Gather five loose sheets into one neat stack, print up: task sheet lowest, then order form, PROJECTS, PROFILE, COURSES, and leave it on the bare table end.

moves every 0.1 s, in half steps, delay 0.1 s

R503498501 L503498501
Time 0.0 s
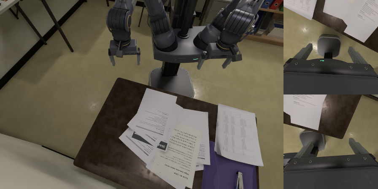C561 R481644373500600500400500496110e500570448 L583642366500600500400500496110e628571430

B504498495
B513492482
B526484465
L495502497 B537476450
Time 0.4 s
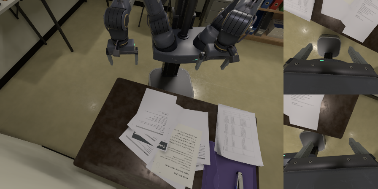C561 R474643373500600500400500501110e496570446 L576642361500600500400500501110e623572422

B546470439
B550467432
B551467431
L501498504 B546469436
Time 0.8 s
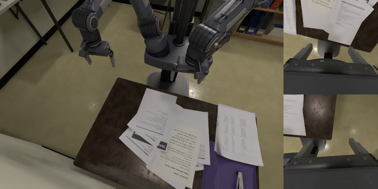C561 R443644373501600500402500519110e479570442 L540642343500600500402500519110e598572394

B540474444
B530480458
B517489476
R508494504
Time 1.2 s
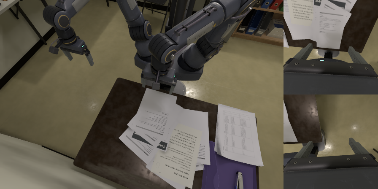C561 R423644378501600500405501531110e468570442 L516642336501600500405501531110e582571381

hold
hold
hold
hold
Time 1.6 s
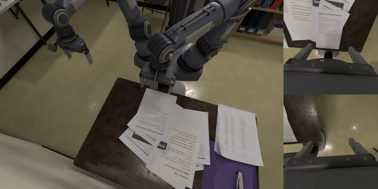C561 R423643379500600500405500531110e467570442 L516642336500600500405500532110e580571379

hold
hold
R532510481496492499500 L520514485502500506494
R560522459492482496490 L540530468504500511485
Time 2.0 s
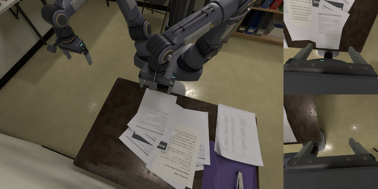C561 R423644379500600500405500531110e467570442 L515642336500600500405500532110e580571379

R584532443490474495500 L558544452506500517500
R592534440488472496500 L563548448507502521486
R596536439487472494500 L568552444507502521500
R595536437487472494500 L567552442507500521492
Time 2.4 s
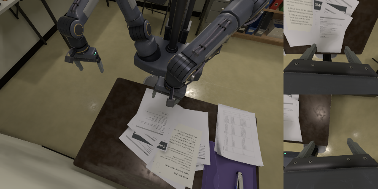C561 R440651367505600493401505513100e467570441 L527652325487599505406486532086e588572376

R593536438487472494500 L565550443507500521500
R593536438487472494500 L566552445507502521491
R595536437487472494500 L566552445507502521500
R595536437487472494500 L566550445507500521491
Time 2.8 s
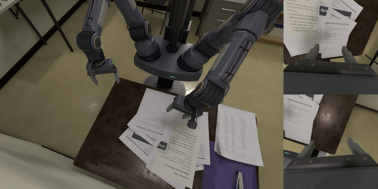C561 R462660352512598486401511490100e467571431 L542664312471595511410469531069e598577366

R597536437485472494500 L567550442507500521500
R594536440485472494500 L565550443507500521491
R594536440487470494500 L565552443507500521500
R594536440487472494500 L566552445507502521492
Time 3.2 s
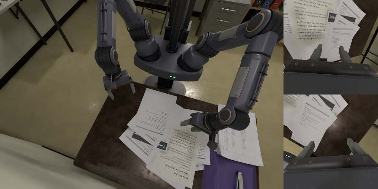C561 R479667340519596480405513471100e467572423 L555674301458590515415456529051e603583359

R595536437487472494500 L566552445507502521500
R596536439485472494500 L566550445507500521491
R592536440485472494500 L562550446506500519500
R592534440487472494500 L561554448506500519496
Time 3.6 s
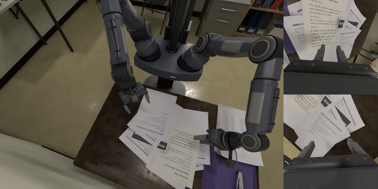C561 R502676326528593476415513449100e470579404 L570686288444580521424440527034e612601344

R593536438487472494500 L547568457505500515500
R594536440487472494500 L530578469504500511500
R593536442487472494500 L507570489
R591534443485472494500 L496552501499500503500
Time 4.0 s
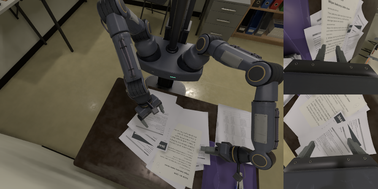C561 R519683314536590476426511433100e473586392 L577700281438574524430433525030e616616337

R593534442485470494500 L493530504
R592536440487472494500 L497510503
R590536441487472494500
R590536441487472494500
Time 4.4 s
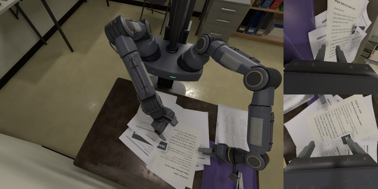C561 R539691302545586476442508419100e479599377 L577705281437574523431433526030e616621335

R593536442485472494500
R591538443485474494500
R586546449490478495500
R580558455492484496500
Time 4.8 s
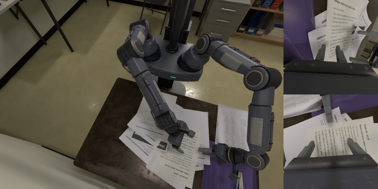C561 R561700288553582479462502408100e493622363 L576705281437574523430433526030e616621335

R560556472495492497500
R539550485
R518534492
R506520498
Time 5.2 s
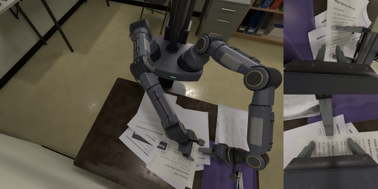C561 R570711283555581480465501406100e502636360 L576705281437574523430433526030e616621335

R499506503
hold
hold
hold
hold
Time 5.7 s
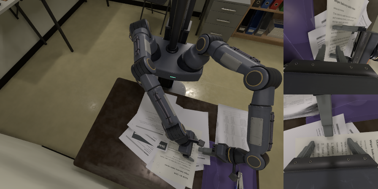C561 R570712283555581479465500406100e502636360 L576705281437574523430433526030e616621335

hold
L497496505
hold
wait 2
L494508502
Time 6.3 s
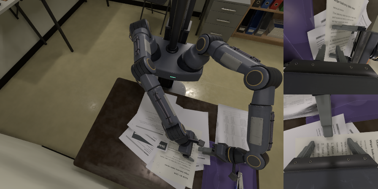C561 R570712283555581479465500406100e502636360 L576705281437574523430433526030e616620335

L492518501
L490518503502500499500
L492510502
hold
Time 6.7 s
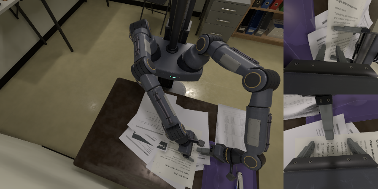C561 R570712283555581479465500406100e502636360 L575708281437574524430433525030e616623334

hold
R499500504500498500490
R499500504500498500490
R499502503500500500490
hold
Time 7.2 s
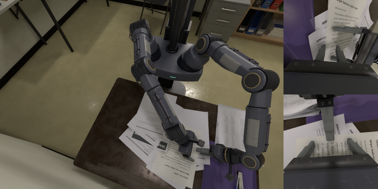C561 R570712283556580480465500406096e502637360 L575709281437574524430433525030e615623334

R497500503501500502497
hold
hold
hold
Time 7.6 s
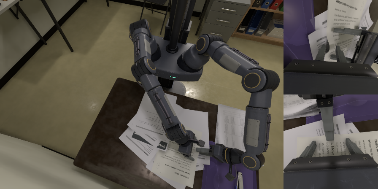C561 R570712283555581480465500406090e503637360 L575709281437574524430433525030e615623334

L497498503
L490498508
L480498511
L476498510
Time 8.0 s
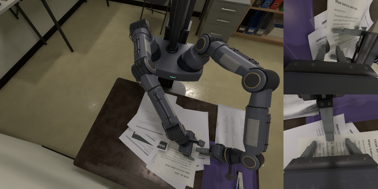C561 R570712283555581480465500406088e503637360 L574709282437574524430433525030e615623334

R497498505 L478498509
R492486507 L485496507
R486474509
R487476506
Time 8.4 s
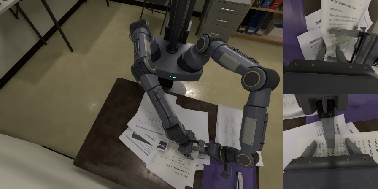C561 R570711283555581480465500406087e502636360 L570709283437574524430433525030e614621334

L499498503
hold
L499498503500500500470
L499498503
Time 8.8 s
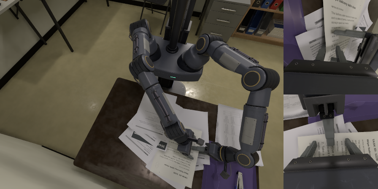C561 R568708284555581480465500406087e500633360 L570709283437574524430433525030e614621334

hold
hold
hold
hold
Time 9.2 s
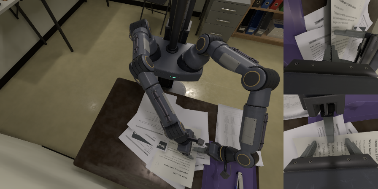C561 R568708284555581480465500406087e500633360 L570709283437574524430433525002e614621334

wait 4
R497496505
hold
hold
hold
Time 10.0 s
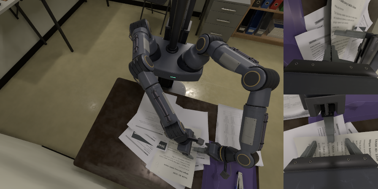C561 R568708284555581480465500406087e500632360 L570709283437574524430433525002e614621334

R473472513 L503478501
R445448524 L504458501
R420444539 L504442501
R415464555 L504442501
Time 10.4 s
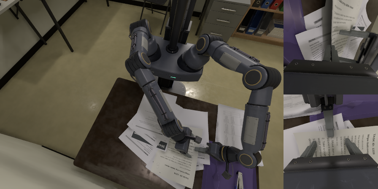C561 R563703286555581480465500406087e494626362 L570705283437574524430433525002e614619335

R412484565500498500500 L504442501
R409494570 L503442501
R410500572500496500500 L499442503
R410502574 L495442504
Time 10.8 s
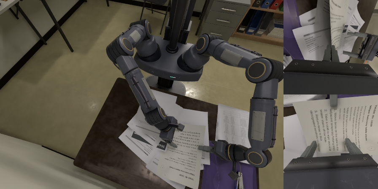C561 R543699300555581480466500406087e471612372 L571692283437574524430433525002e614611339

R412504573 L493442504
R412504573502498499500 L491442505
R410504572 L489442506
R413508568500498500500 L487444506
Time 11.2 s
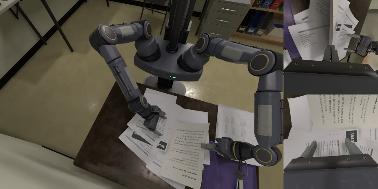C561 R526700313556581480467500406087e459608380 L570681283437574524430433525002e614606341

R416522563500498500500 L487444506
R424538557 L489442506
R447548536 L489444506
R466550519 L490444508
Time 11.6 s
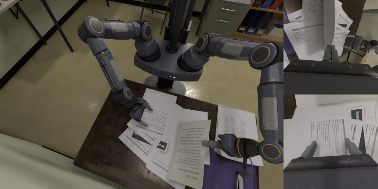C561 R509704326556581481468500405087e445608391 L568670284437574524430433525002e613601344

R487534506 L488448514
R498516501 L488450521
R516504497 L485454532
R531500492 L483460539
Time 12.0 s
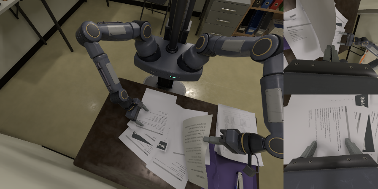C561 R505712328556581481468500405087e442613390 L565658287437574523430433525002e612594350

R546500485 L483470545
R555500482 L485480549500498500500
R558500483 L486486553
R554498484 L486488555
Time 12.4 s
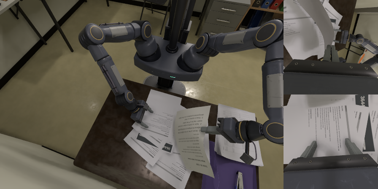C561 R513712325556581481468500405087e447614386 L562652295437574523430433525002e613588356

R544498488 L485490557
R527494493 L485492556500498500500
R498466501 L485492556
R468436511e489456537 L485490556
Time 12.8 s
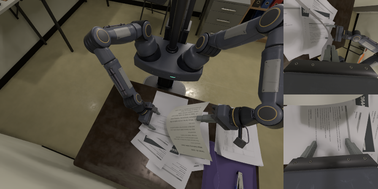C561 R522711322556581482468500405087e453613381 L559651306437574522430433524002e615581365

R436430523 L485490556
R416440532 L483490556
R404454536500498500500 L482492554500498500500
R399458537500498500496 L478492554
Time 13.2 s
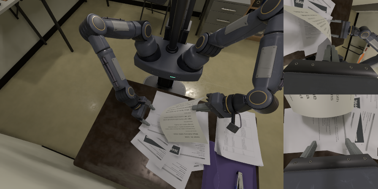C561 R511699326556581481468500405087e448604392 L556649317437574522430433524002e616577373

R399466539 L473492551
R400472541500500500489 L467494547
R399482544 L461496540
R397486546500500500485 L453498536
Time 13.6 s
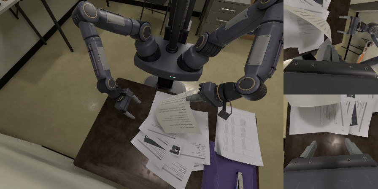C561 R490692334556581481469500405085e439600407 L550648327437574521429433523002e616573381

R397490546 L438498535
R398490548500500500493 L425500533
R398490548 L409502536
R401490545500500500493 L402502536
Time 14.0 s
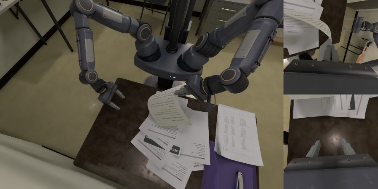C561 R466689344556581481468500405063e432599423 L535648335437575522429433523002e613573380

R398490548 L393502539
R400492548502500499493 L392502537
R402492547 L394502537
R400492548501500502493 L392502537
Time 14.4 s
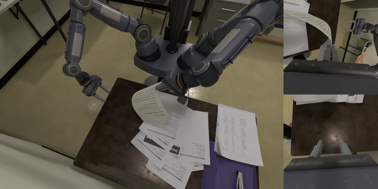C561 R447688352556580481468500405049e430600429 L515649342437575522429433523002e607573376

R400490548 L393502539
R402490547500500500493 L397502538
R400490548 L394502537
R402490547500500500495 L392502537
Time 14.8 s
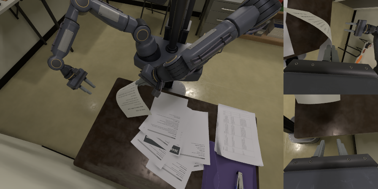C561 R426686362556581481468500405035e427603434 L493650349437575522429433523002e593575370

R416492540 L396502536
R429492534 L395504539
R460496519 L402514534
R486496509 L415530530
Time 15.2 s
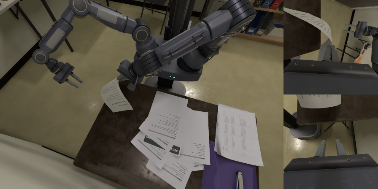C561 R407684370556580481468500405030e424609436 L470651357437575522429434523002e576578368

L472554511
L531576492
L568588478
L578586474
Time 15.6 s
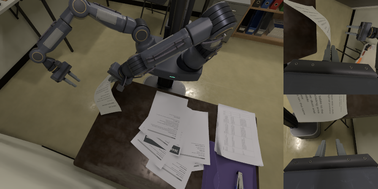C561 R405684371556581481468500405030e423609435 L461661360437575521429433524002e567583365

L579584476
L575584478
L573586478
L569586479
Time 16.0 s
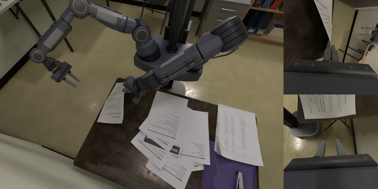C561 R405684371556581481468500405030e423609435 L477680354437574521429433523002e576589355

L561590480
L551592483
L537582490
L525564494
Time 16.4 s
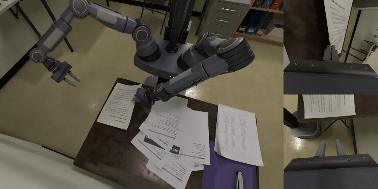C561 R405684371556581481468500405030e423609435 L489699350437574522429433523002e582600343

L514532498
hold
hold
hold
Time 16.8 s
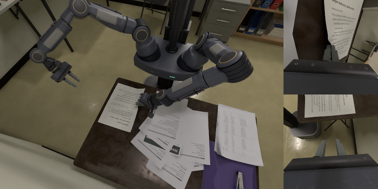C561 R405684371556581481468500405030e423609435 L493707349437574521429433524002e584607339

hold
hold
R504498501
R506498498 L504500501
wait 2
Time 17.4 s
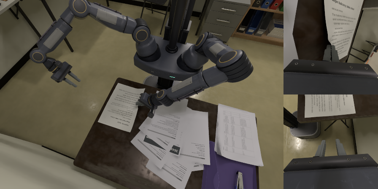C561 R405684371556581481468500405030e423609435 L493707349437574521429433523002e584607339

hold
L503498501500500500510
hold
hold
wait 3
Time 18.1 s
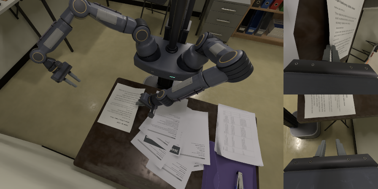C561 R405684371556581481468500405030e423609435 L493707349437575522429433523011e584607339

hold
hold
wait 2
L517494494
L532490489500498500500
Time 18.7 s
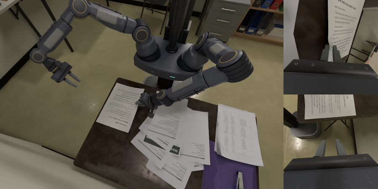C561 R405684371556581481468500405030e423609435 L493707349437575522429433523012e584607339

L542482488500490500500
R508498499500500500497 L544470486500482500517
R531502486 L543450477498480501500
R559506468 L545438464497482499518
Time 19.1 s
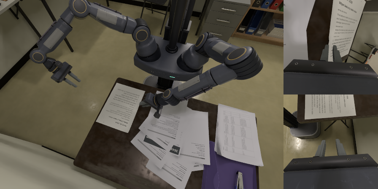C561 R406684371556581481468500405030e423609435 L500704347436575517428433519012e592603340

R583508452 L555452442498492494500
R592508447501500502494 L562480421499502492500
R601510442 L569494404497508490500
R603510441500500500497 L569500404497512490500
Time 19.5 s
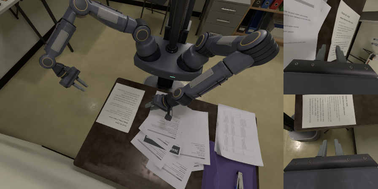C561 R420686362556581482468500405021e426605433 L511695335437577512425436514030e600594347

R600510444 L568502406497512490500
R598510445498500501497 L567502409497512490500
R599510442 L568500406497512490500
R598510445500500500497 L567502409497510490500
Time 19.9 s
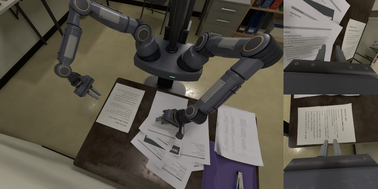C561 R442689350556581482468500405015e429603426 L525695315444581515422442522030e604597345

R601512442 L570502405496510489500
R600512444500500500497 L568500406496510489500
R600510444 L568500404497512490500
R598510445 L564506407495512491500
